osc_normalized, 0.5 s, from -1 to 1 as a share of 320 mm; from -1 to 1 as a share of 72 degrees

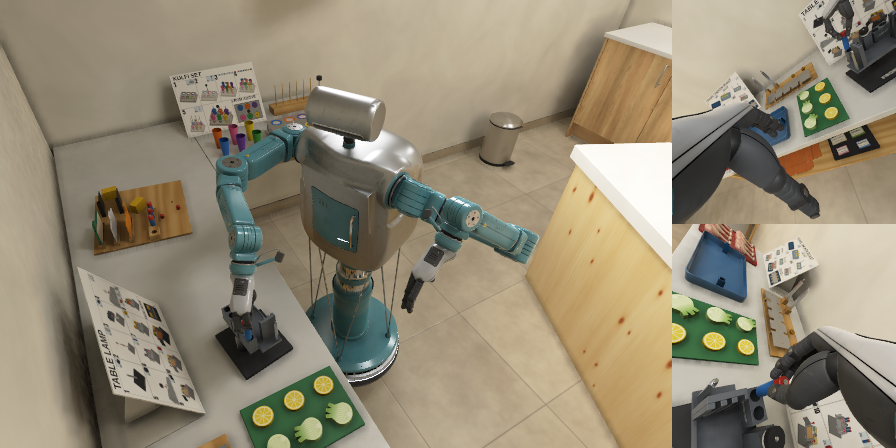R 608 109 199, 3 2 -100, 83 55 4, 9, tips 15 33 124, 23 53 125, 6 60 125. L 309 420 302, 0 0 -100, -100 0 0, 96, tips 15 12 123, 21 -106 124, 4 -106 125. Base. Camera 992 698 1129, -59 -47 -66, -65 76 3

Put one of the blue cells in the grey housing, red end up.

[-0.015, 0.006, -0.021, -0.054, 0.027, 0.000, 1.00, 0.000, 0.000, 0.000, 0.000, 0.000, 0.000, 0.000, 0.000, 0.000, 0.000, 0.000, 0.000, 0.000, 0.000, 0.000, -1.00, 0.000, 0.000, 0.000, 0.000, 0.000, 0.000, 0.000, 0.000, 0.000, 0.000, 0.000, 0.000]
